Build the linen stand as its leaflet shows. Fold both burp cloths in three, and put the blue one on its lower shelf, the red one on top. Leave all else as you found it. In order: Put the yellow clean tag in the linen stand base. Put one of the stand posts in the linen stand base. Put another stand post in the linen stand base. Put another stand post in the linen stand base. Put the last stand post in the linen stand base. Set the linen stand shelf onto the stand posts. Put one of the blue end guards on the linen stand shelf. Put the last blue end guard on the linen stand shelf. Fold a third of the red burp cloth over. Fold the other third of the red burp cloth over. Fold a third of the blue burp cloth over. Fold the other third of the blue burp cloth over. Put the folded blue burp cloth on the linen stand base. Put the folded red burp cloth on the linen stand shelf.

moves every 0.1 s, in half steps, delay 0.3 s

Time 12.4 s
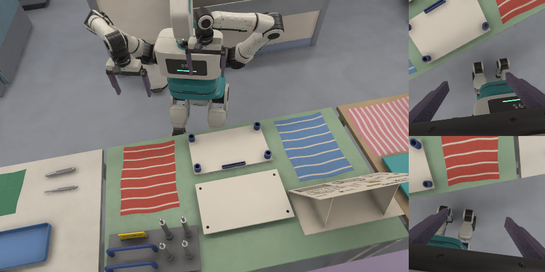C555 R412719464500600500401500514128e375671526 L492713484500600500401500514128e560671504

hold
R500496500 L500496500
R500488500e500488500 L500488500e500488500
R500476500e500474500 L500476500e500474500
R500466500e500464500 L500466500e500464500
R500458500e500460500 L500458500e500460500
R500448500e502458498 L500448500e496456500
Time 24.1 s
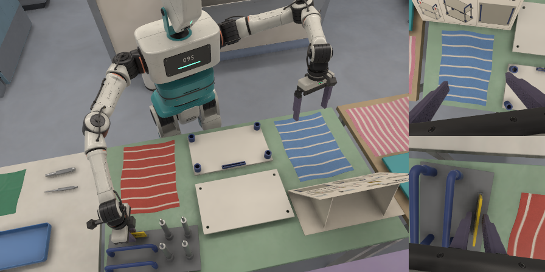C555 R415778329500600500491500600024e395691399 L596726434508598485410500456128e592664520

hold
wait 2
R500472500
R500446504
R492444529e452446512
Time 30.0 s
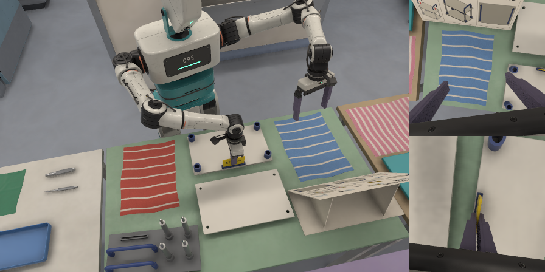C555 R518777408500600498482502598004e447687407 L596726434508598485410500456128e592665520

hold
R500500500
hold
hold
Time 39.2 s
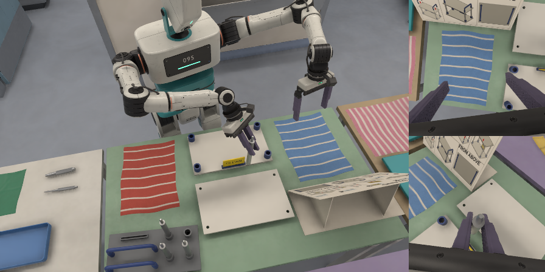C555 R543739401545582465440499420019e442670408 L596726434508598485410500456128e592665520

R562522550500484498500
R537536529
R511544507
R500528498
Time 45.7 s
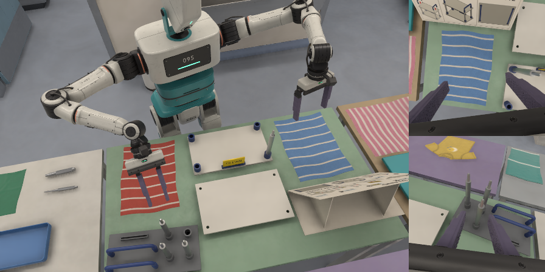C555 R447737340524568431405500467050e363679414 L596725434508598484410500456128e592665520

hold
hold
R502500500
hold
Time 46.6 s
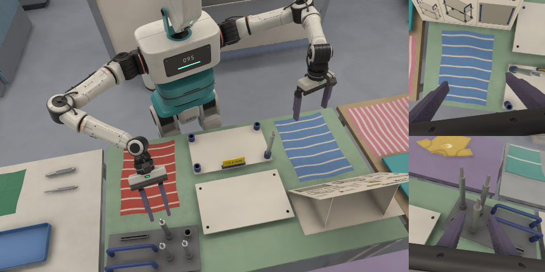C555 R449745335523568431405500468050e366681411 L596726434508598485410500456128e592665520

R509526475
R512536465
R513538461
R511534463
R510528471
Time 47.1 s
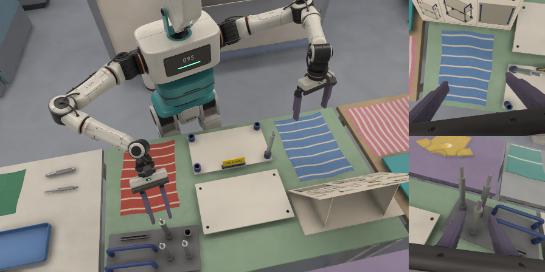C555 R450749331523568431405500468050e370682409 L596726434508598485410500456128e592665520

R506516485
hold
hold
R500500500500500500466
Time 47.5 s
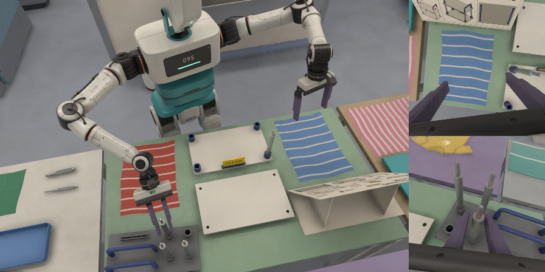C555 R453756324523568431405500468034e375685406 L596726434508598485410500456128e592665520

hold
hold
hold
hold
hold
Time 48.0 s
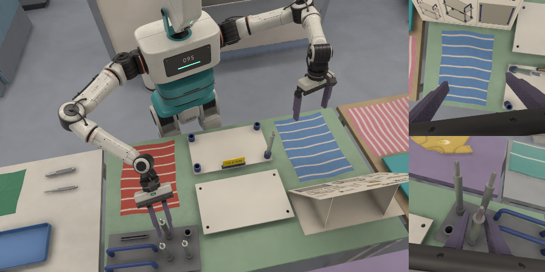C555 R453756324523568431405500468034e375685406 L596726434508598485410500456128e592665520

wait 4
R498500500
hold
hold
hold
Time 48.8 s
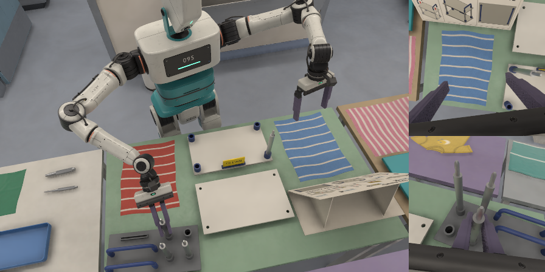C555 R453756324523568431405500468019e375685406 L596726434508598485410500456128e592665520

R500472500
R500444504
R497430526
R492432551e465472524
R496450576500496500500e465478526
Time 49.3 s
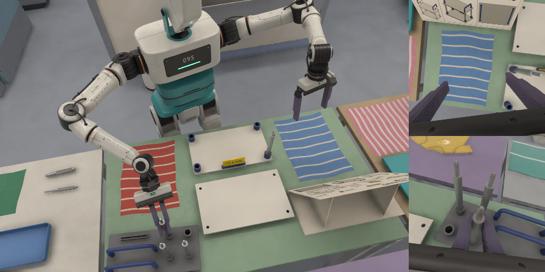C555 R452752324524568431405500468019e374683406 L596726434508599485410500456128e592665520

R506474594500494500500
R532490597500488500500
R557494590500480500500
R572498584502478502500
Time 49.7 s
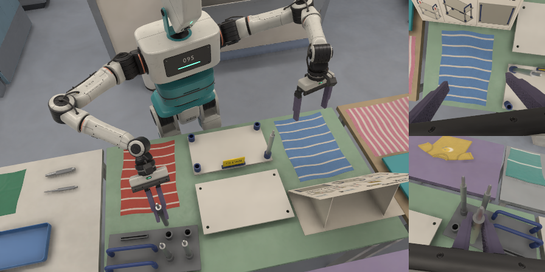C555 R451740337525568431406500466019e366679412 L596726434508599485410500456128e592665520

R578500582502476500500e533488482
R578500582500476500500e535486480
R578498582500476500500e539488479
R578498582500476500500e545488477
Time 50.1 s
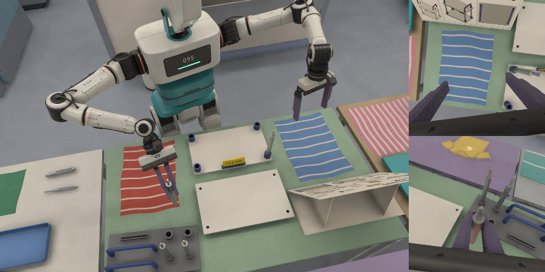C555 R464739357534568435411500454019e369677410 L596726434508599485410500456128e592665520

R576498582500476500500e549490478
R576498582500476498500e555490479
R576498584502474498500
R576498582502474500500
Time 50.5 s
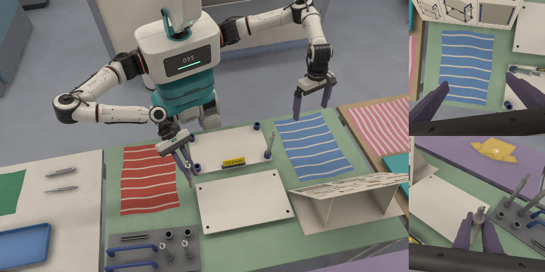C555 R481738375545568442421499438019e380675405 L596726434508599485410500456128e592665520

R576498582500476500500
R576498582500476500500
R576498584500476500500e580488492
R574498584500476500500
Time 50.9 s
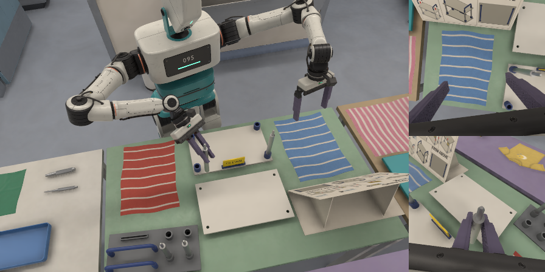C555 R498738394555568452434500425019e395673401 L596726434508598485410500456128e592665520

R574496584500476498500
R574498582502476498500
R574498582500476500500
R574498584500476500500
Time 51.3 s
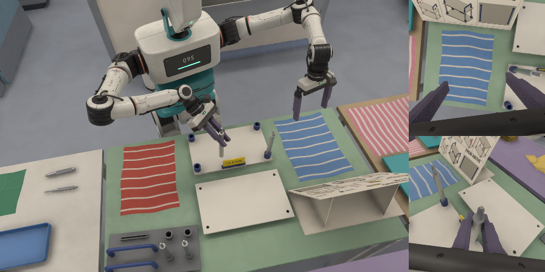C555 R515737413563568462449499414019e413671400 L596726434508599485410500456128e592665520

R574498584500474500500
R574496584500474498500
R572496584500476498500e573498527
R572496584500476500500e572496533
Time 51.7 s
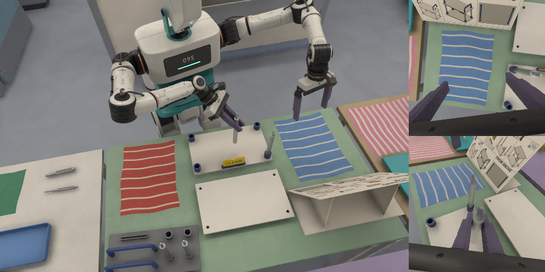C555 R531737432568569475466500406019e431671403 L596726434508598485410500456128e592665520

R572498582500476500500e568502535
R565510575502478498500e561512532
R553522563502482498500e549518526
R530536536500490498500e534530516
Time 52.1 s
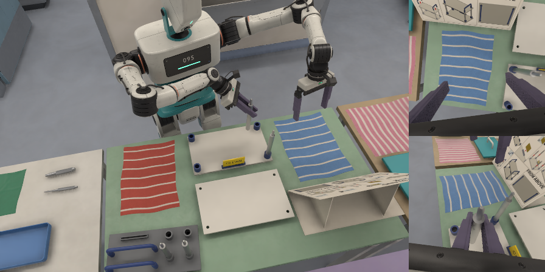C555 R547737450572569488484499401019e448671410 L596726435508599485410500456128e592665520

R509544511
R498530498
hold
hold
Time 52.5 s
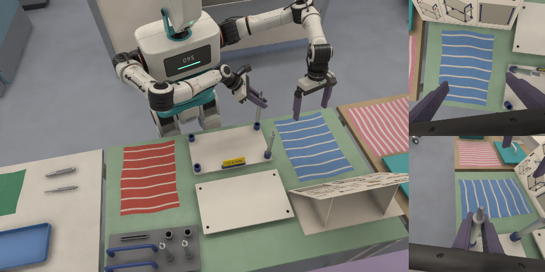C555 R557743462573568496494500400019e456677414 L596726435508598485410500456128e592665520

R500500500
hold
R500504500
R500508500
R500510500
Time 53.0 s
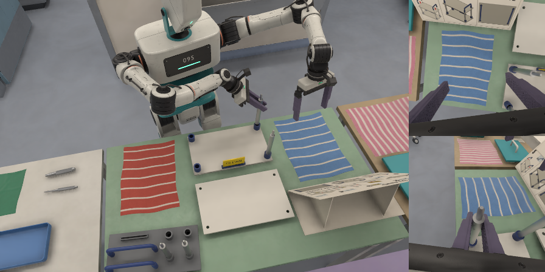C555 R557746461573568496494500400019e456678414 L596726434508598485410500456128e592665520

R500512500
R500512500
R500510500
R498510500
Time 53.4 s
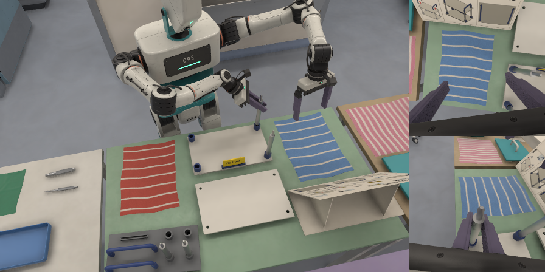C555 R557747461573568496494500400019e456679414 L596726434508598485410500456128e592665520

R498510500
R500510500
R500510500502500502500
R500510500
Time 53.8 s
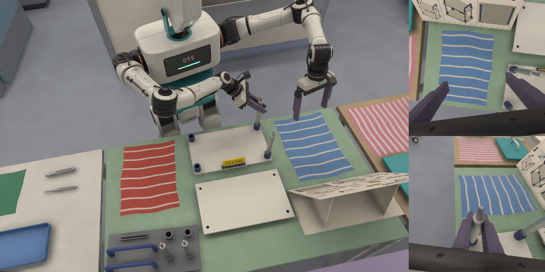C555 R557750461573568496494500400019e456681414 L596726434508598485410500456128e592665520

R498510500
R498510500
R498510500
R500510500
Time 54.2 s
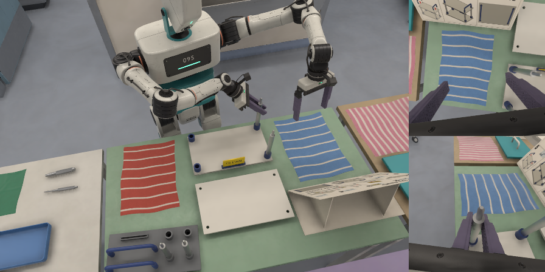C555 R557752461573568496494500400019e457683414 L596726434508598485410500456128e592665520

R500510502
R500508502
hold
hold
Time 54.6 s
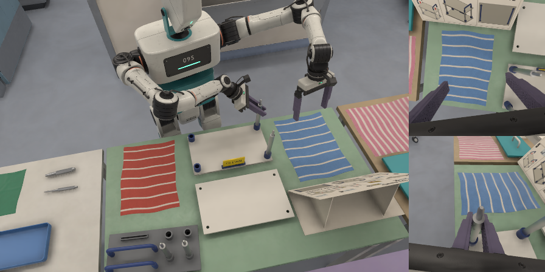C555 R557755461573568496494501400019e457684414 L596726434508598485410500456128e592665520

R498502500500500500521
hold
hold
hold
hold
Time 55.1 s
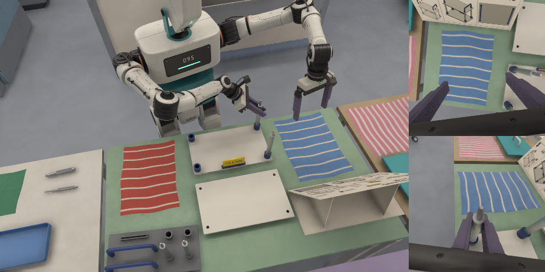C555 R557755461573568496494500400019e457685414 L596726434508598485410500456128e592665520

hold
R494486501
R480462501
R468436502
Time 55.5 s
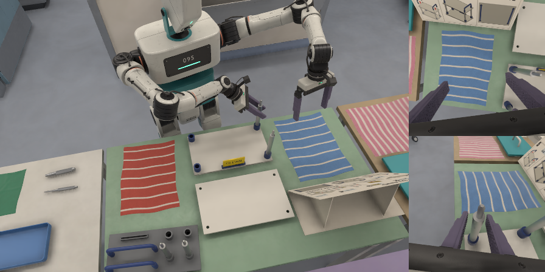C555 R557755461573568496494500400040e457685414 L596726434508598485410500456128e592665520

R462414501
R463404493500502502510
R470402480500504502500
R469422456502510502500
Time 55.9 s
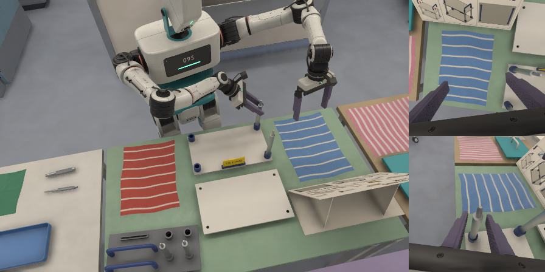C555 R551745462573568496494500400040e451675412 L596726434508598485410500456128e592665520

R457456424503518504500
R447480405505524507500
R444490398505526507500
R444492398505526507500
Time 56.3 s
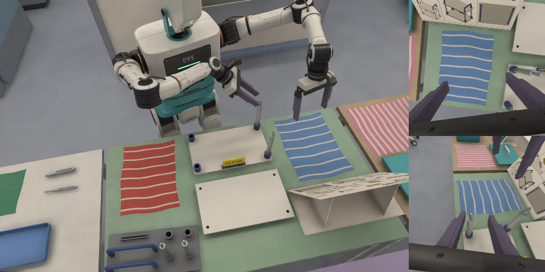C555 R544726454572569492488501401050e439664409 L596726435508598484410500456128e592665520

R444492398505524507500
R444492398505526507500
R444494398503526506500
R444498400503526506500
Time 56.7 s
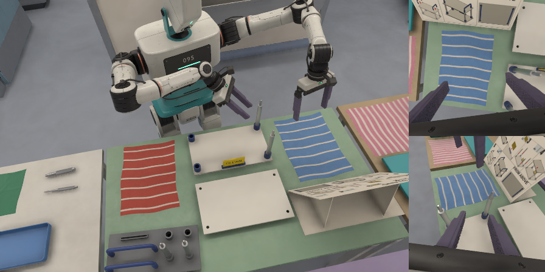C555 R531724432566573482469504405050e422663404 L596726434508598485410500456128e592665520

R442500400505526507500e444500499
R442502398505526507500e447500501
R444502400503526506500
R442504400503526506500
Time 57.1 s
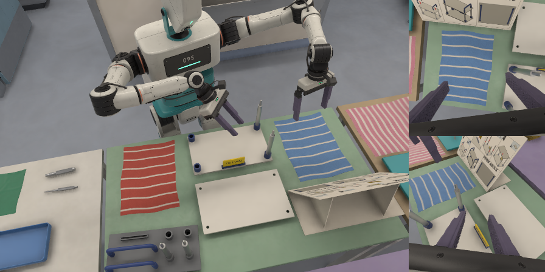C555 R519723409558577472451506413050e408663402 L596726434508598484410500456128e592665520

R442504400505526507500
R442504400505524507500
R444502400503524506500
R442504400503526506500
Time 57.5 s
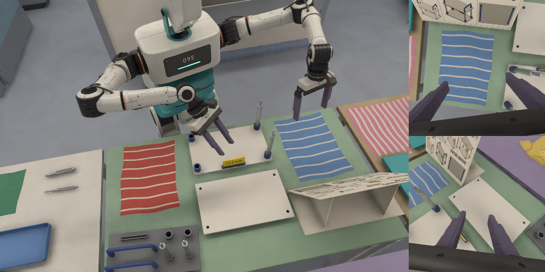C555 R506723387548580465435506424050e398665402 L596726434508598485410500456128e592665520

R442504402503526506500e494500501
R442502402503526506500
R442500402503526506500
R442504402505526507500
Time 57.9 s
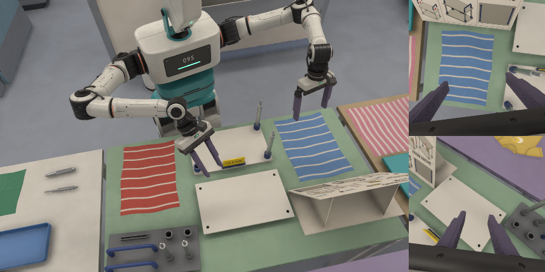C555 R494724364537584460421505438050e394667402 L596726434508598485410500456128e592665520

R442504402503526506500
R444504402503526506500
R444508404503524506500
R457528412501520506500
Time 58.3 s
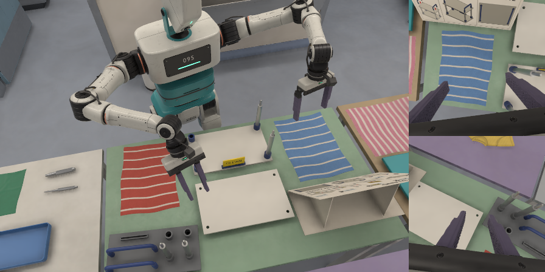C555 R481725342525587457411503455050e396668402 L596726434508598485410500456128e592665520

R475560426500514504500
R491576446500508502500
R501572464
R506550481
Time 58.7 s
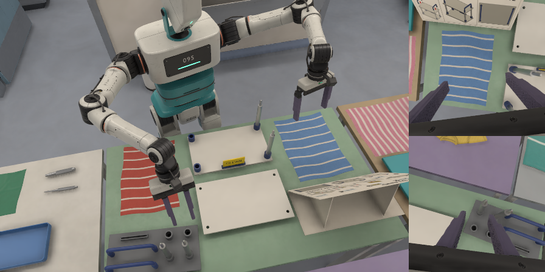C555 R470730322514589457404500470050e405674399 L596726434508598485410500456128e592665520

R505522493
R502504498
hold
hold
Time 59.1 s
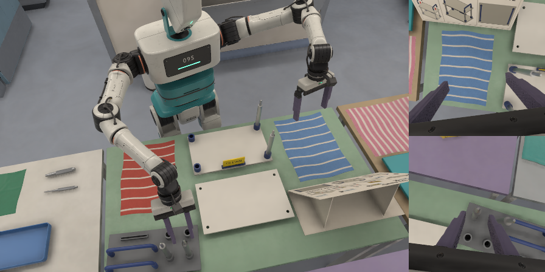C555 R470743315512589457404500473050e410680398 L596726434508598485410500456128e592665520

R503516492500500500484
R504534484
R507548479
R507550475
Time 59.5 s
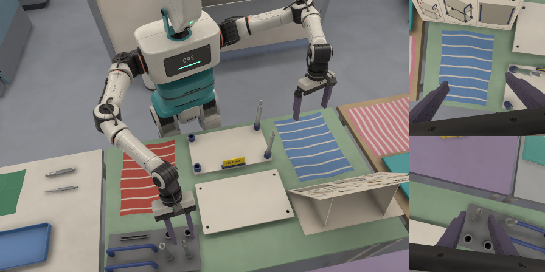C555 R470743315512589456404500473050e410680398 L596726434508598485410500456128e592665520

R507546477498500500500
R506538483
R503522490
hold
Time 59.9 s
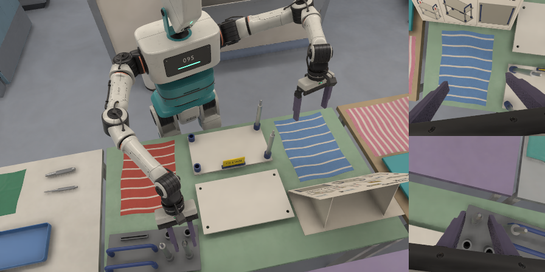C555 R472754310512589457404500473050e418688398 L596726434508598485410500456128e592665520

R500498498
R500498498500500500466
hold
hold
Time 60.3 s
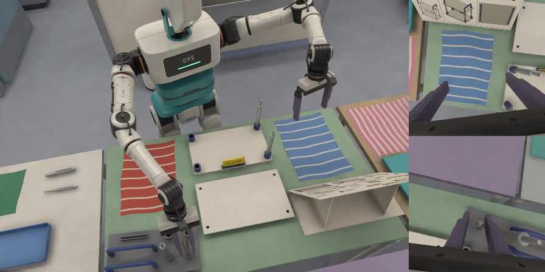C555 R472758308512589456404500473034e420690398 L596726434508598485410500456128e592665520

hold
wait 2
R500476500
R500450504
R497430522
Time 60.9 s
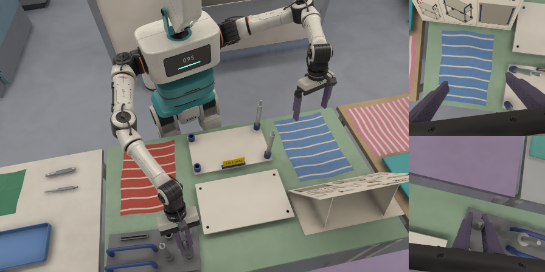C555 R472758308512589456404500473019e420690398 L596726434508598485410500456128e592665520

R493430543
R489448569e423446504
R489474589
R493490600502496500500
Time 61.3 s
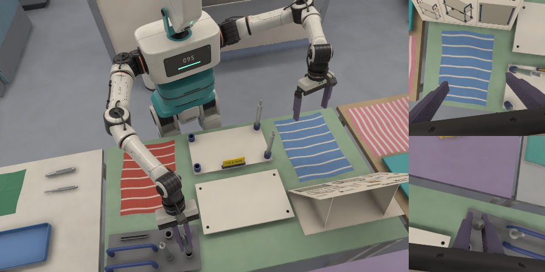C555 R472745313512589456404499473019e413681398 L596726434508599485410500456128e592665520

R503492601502492500500
R509494604502490500500
R513496604502490500500
R515498605502490500500
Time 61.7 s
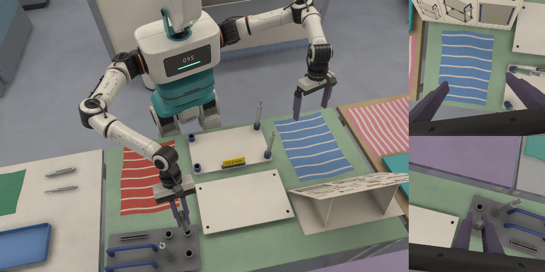C555 R470740334514589456405499470019e396674400 L596726434508599485410500456128e592665520

R517498603502490500500e483480510
R515498603502490500500e489482509
R515496605502490500500
R515496605502490500500
